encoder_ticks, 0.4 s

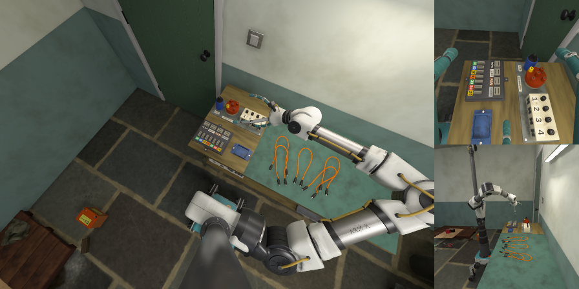R joints 128 37 -119 121 135 -23 86, 509 98 332, 9 77 -63, 88 -35 -31, 175, tips 0 -96 200, 83 48 200, -83 48 200. Torso joints 389. Base. Camera 42 20 1069, 32 18 -93, 47 -88 0
3503,2474,691,3427,3580,1784,3029,175,0,-96,200,83,48,200,-83,48,200,389,0,0,2048

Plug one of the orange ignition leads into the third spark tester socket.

3403,2485,737,3338,3547,1465,2904,175,0,-96,200,83,48,200,-83,48,200,390,0,0,2048
